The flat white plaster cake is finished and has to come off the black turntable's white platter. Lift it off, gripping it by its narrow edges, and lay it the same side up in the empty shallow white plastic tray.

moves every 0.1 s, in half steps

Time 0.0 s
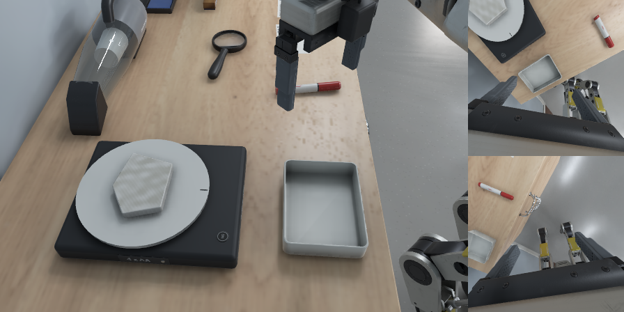C548 R594578416500600500577500564110e652527459 L526583355500600500577500564110e550531287

hold
L484506498500494500500
L458516496502486502500
L434528493504478503500
L418534492503470505500
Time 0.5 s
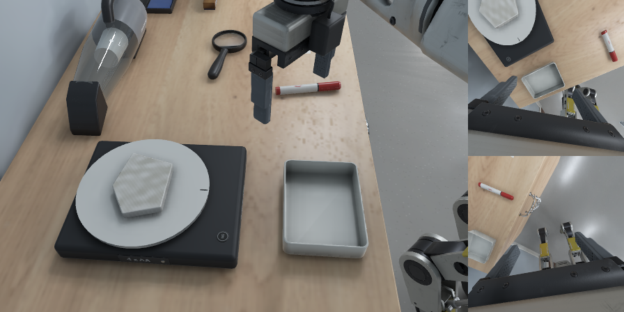C548 R594578416500600500577500564110e652527459 L516587354499600501568500573110e549533288

L414538492503464505500
L416538492503462505500
L419538491505464507500
L422538491503464508500
L424542493503462508500
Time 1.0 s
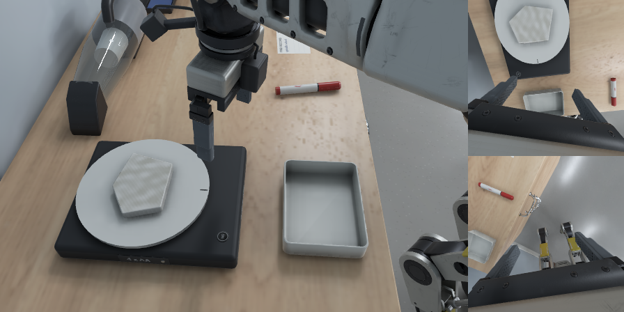C548 R594578416500600500577500564110e652527459 L494598351493600503539500592110e544533294

L422544493503462507500
L422548493503464507500
L424552493501466508500
L434552495501474506500
L448546497501482504500
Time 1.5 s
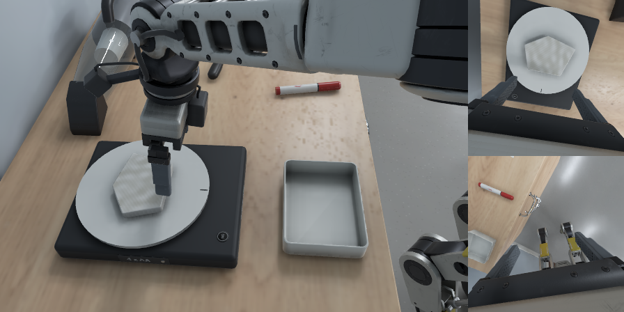C548 R594578416500600500577500564110e652527459 L475612349488599501510500599110e538535307

L464536497501490504500
L476526499
L486516500
L492510501
hold
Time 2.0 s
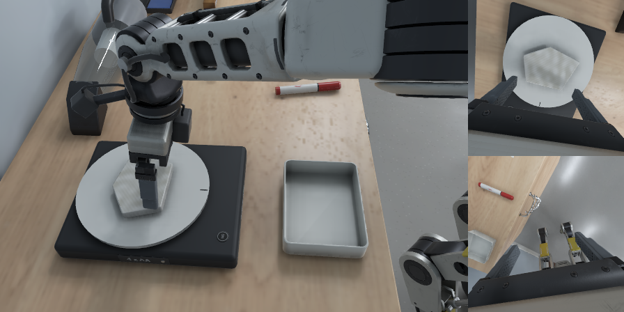C548 R594578416500600500577500564110e652527459 L470617349486599501508500600110e535538313

hold
L498504500
L494520499
L488536500500502500500
L486536500
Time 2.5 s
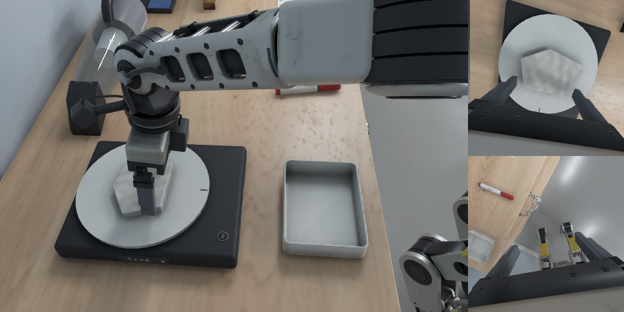C548 R594578416500600500577500564110e652527459 L468623349486599501508500600110e534540315

L486528502
L490518501
L494510501
hold
L498500500
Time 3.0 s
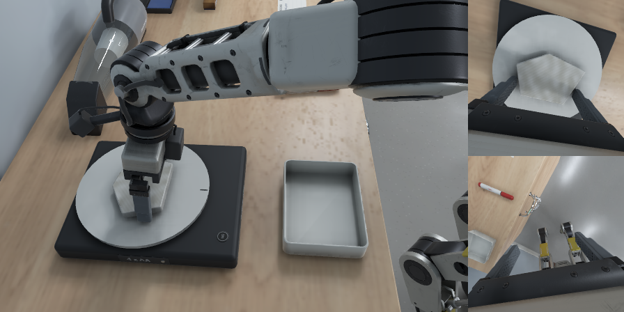C548 R594578416500600500577500564110e652527459 L466626349486599501509500600110e533543318

L498500500500500500479
L500500500
hold
hold
L500496500
L502478500
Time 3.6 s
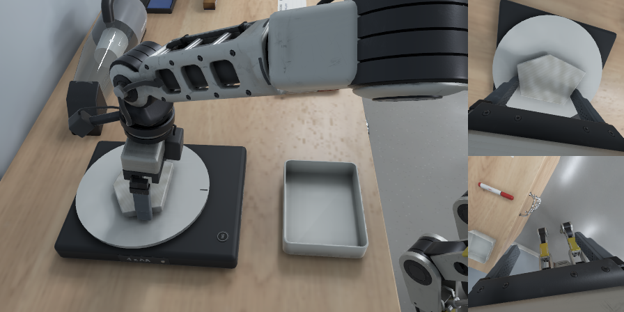C548 R594578416500600500577500564110e652527459 L466626349486599501509500600103e533543318

L506460499
L512458500
L514466498
L508482499
hold
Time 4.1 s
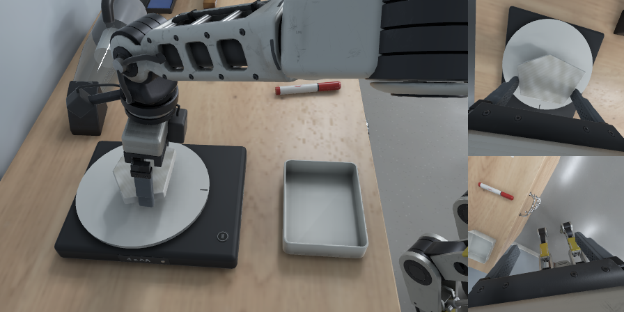C548 R594578416500600500577500564110e652527459 L468617349486599501509500600103e535539314

L500500500
hold
L504498501
L525496497
L551494495
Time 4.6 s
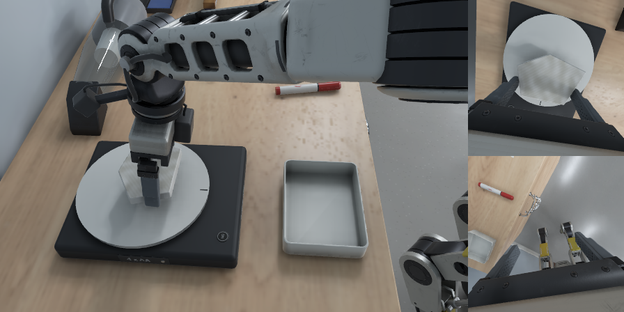C548 R594579416500600500577500564110e652527459 L472617348486599501508500600103e535538311

L578494493e528484433
L594496491e533496422
L596498491e534520420
L592500495e530508442
L592502495e531470466
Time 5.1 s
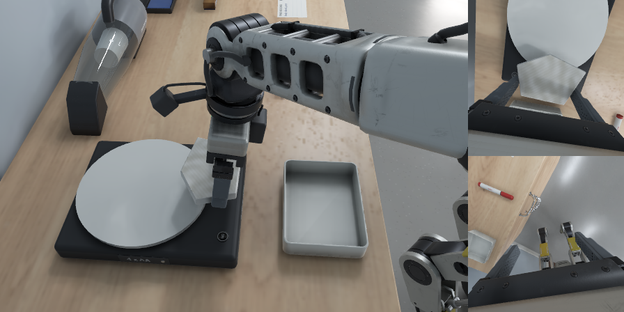C548 R594579416500600500577500564110e652527459 L494616347485599502509499600103e544538292

L598502492e533446478
L605504489498498498500e534444485
L607508487e534448491
L603514488500498500500e531452496
L598518490500498500500
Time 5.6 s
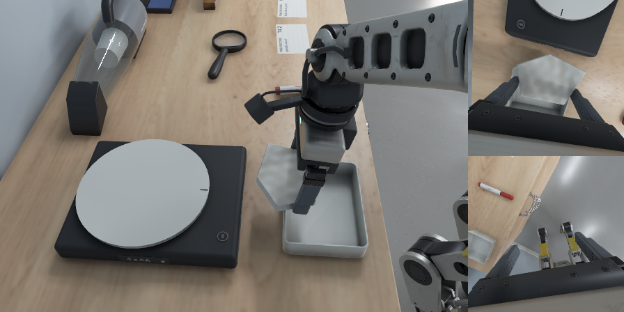C548 R594579416500600500577500564110e652527459 L524619344485599501507500600103e553524289

L584520492
L561522495
L537518497
L518514499
L508508499
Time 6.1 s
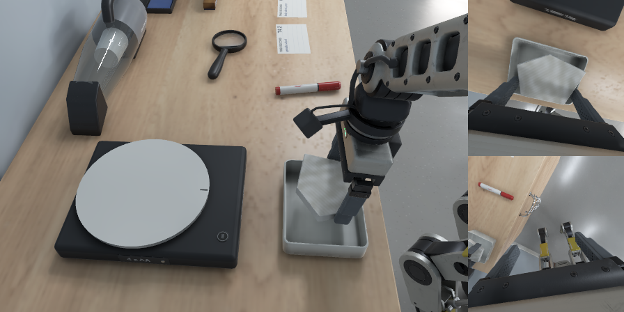C548 R594578416500600500577500564110e652527459 L537624343486599501507500600103e554522289

hold
hold
hold
L499518496500498500500
L501538494
L501546496
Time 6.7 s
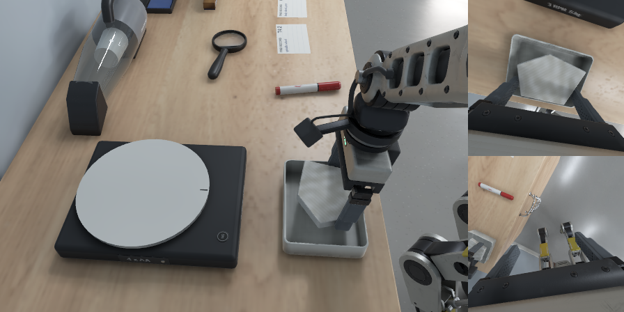C548 R594578416500600500577500564110e652527459 L537628343486599501506500600103e552525289

L500544498
L500532500
L500518500
L500510500
L500508500
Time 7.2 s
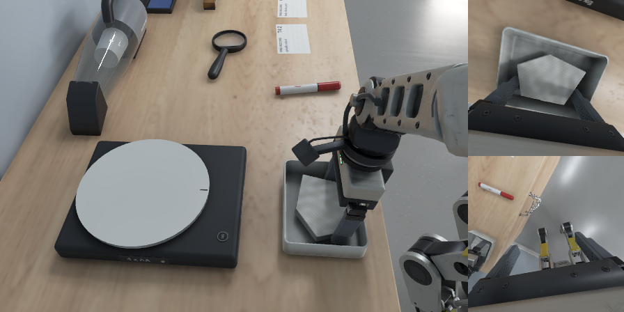C548 R594578416500600500577500564110e652527459 L537636343486599501506500600103e548533289

L500504500
hold
hold
L500502500500500500510
hold
hold
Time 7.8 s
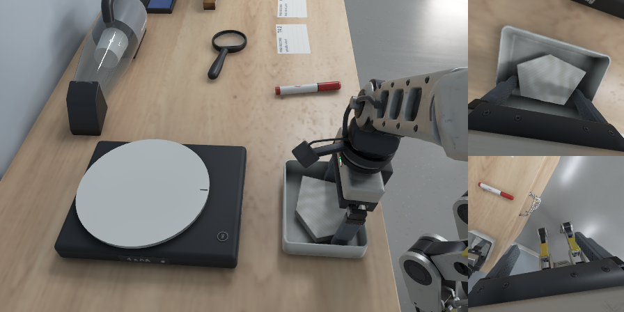C548 R594578416500600500577500564110e652527459 L537636343486599501506500600110e548534289

hold
L502488500
L506466501
L510440499
L512416500
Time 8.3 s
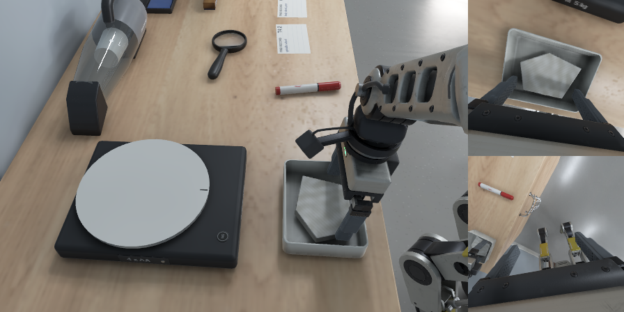C548 R594579416500600500577500564110e652527459 L538629343486599501506500600110e551526289

L512406498
L514410498
L512426498
L510448499
L506470501
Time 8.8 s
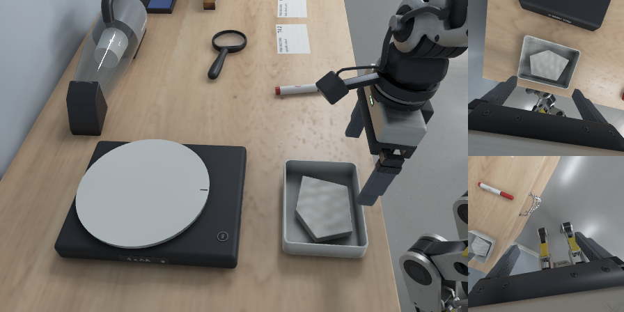C548 R594578416500600500577500564110e652527459 L541608342486599501506500600110e567511286

hold
L500498500
hold
hold
hold
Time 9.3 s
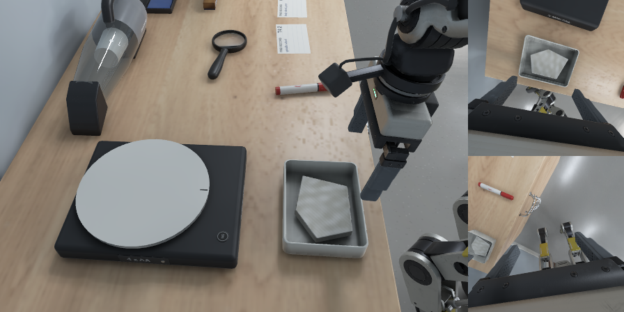C548 R594578416500600500577500564110e652527459 L542606342486599501506500600110e568510286

hold
hold
hold
hold
hold
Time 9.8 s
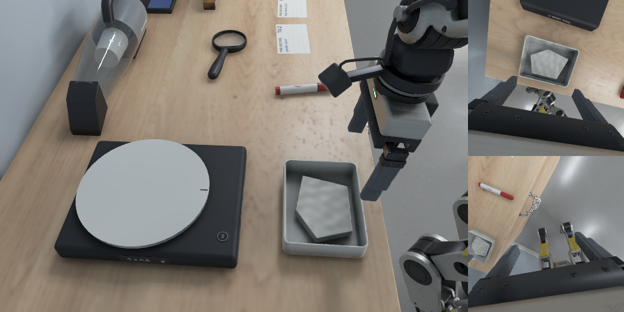C548 R594578416500600500577500564110e652527459 L542606342486599501506500600110e568510286

done
